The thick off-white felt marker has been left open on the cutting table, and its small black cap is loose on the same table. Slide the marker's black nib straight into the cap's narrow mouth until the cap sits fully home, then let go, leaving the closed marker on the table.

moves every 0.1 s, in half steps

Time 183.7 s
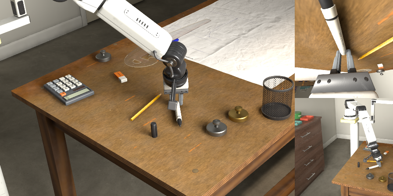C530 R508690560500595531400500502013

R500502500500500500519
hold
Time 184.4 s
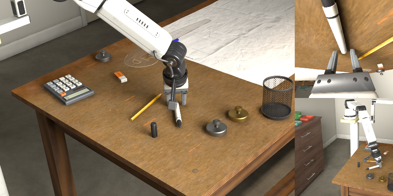C530 R508689559500595531400500502032

R501468481
R501468465500498500500
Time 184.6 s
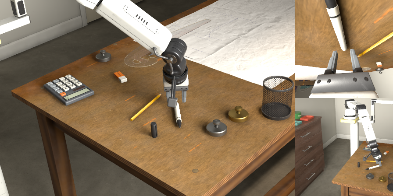C530 R508686558500595531400500502032

R501476446500496500500
R502488435500494500500
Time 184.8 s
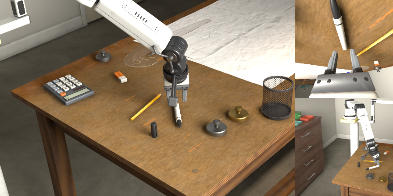C530 R508683552500595531400500500032

R501494442500494500500
R501498458
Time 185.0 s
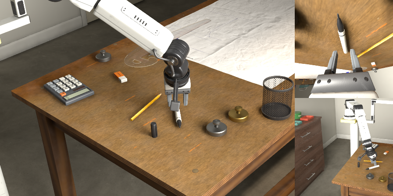C530 R508683545499595531400500498032

R501498478
hold
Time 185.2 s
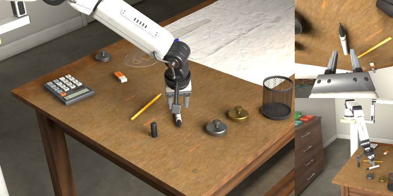C530 R509682543499595531400500498032

hold
R499510498
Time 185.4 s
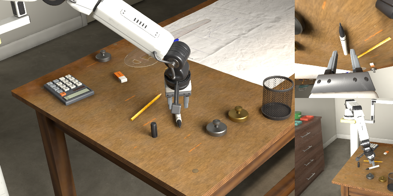C530 R509682543499595531400500498032

R497522495
R499532494
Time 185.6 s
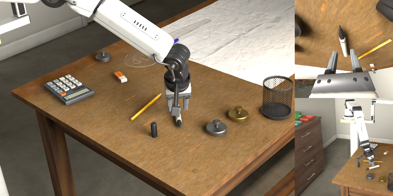C530 R508685542499595531400500498032

R500536496
R499530498
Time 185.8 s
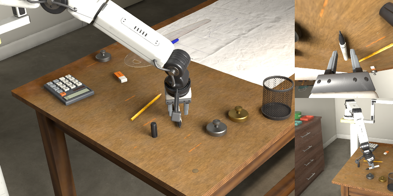C530 R508688542499595531400500498032

R499518498
hold
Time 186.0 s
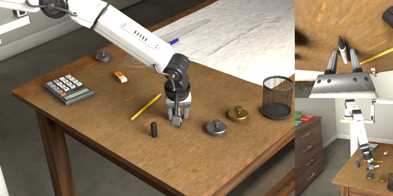C530 R508690542499595531400500498032

hold
R501500502500498500468
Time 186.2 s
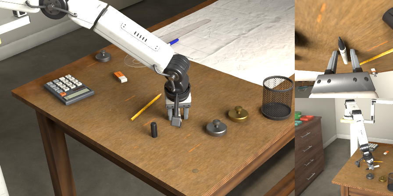C530 R508691541499595531400500498032

hold
hold
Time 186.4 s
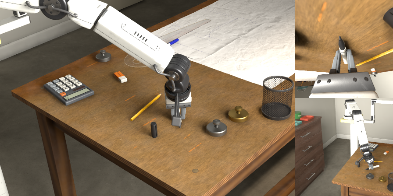C530 R508691542499595531400500497014

hold
R500498500497500499500
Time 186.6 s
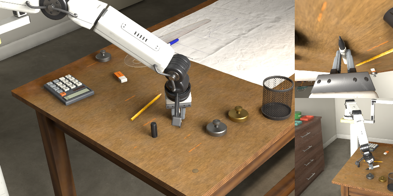C530 R508691542499595531400500497013

R499486498495500499500
R501474497490500499500
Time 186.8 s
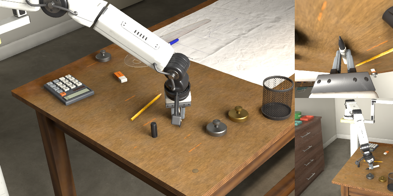C530 R508690541499596529400500497013

R502464492480498498500
R503462485473496497500
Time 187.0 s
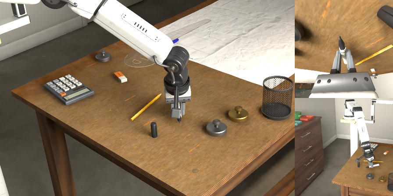C530 R508686541500597523400501496013

R502464480467496496500
R502470480465496495500
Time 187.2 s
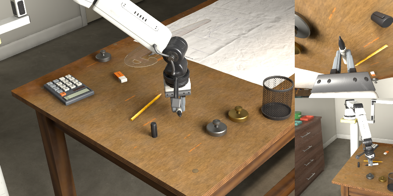C530 R508682539501599511400502495013

R501472478463496496500
R501474478463496496500
